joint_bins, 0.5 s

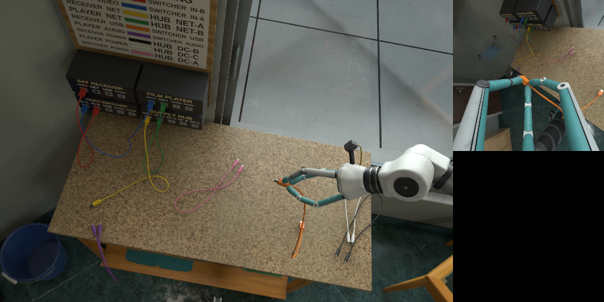R joints 135 49 -119 117 -41 44 -31, 418 38 516, 12 69 -71, -12 -70 -70, 12, tips 0 -22 199, 8 3 199, -7 3 199. Torso joints 449. Base. Camera 39 240 1419, 45 -3 -89, 11 -99 8

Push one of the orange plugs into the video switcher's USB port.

128 129 128 128 128 128 127 13 128 128 128 128 128 128 128 128 128 128 133 243 128
